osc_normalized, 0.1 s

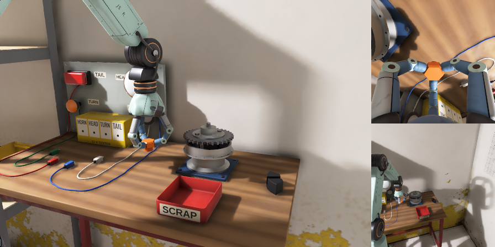R 435 -18 67, 0 -1 -100, -63 78 -1, 30, tips 0 -22 133, 21 12 132, -20 12 132. Camera -100 -648 365, 71 65 -28, 67 -74 -1

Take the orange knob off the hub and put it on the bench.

[-0.006, 0.005, -0.087, 0.000, 0.000, 0.000, 0.78, 0.000, 0.000, 0.000, 0.000, 0.000, 0.000, 0.000, 0.000, 0.000]
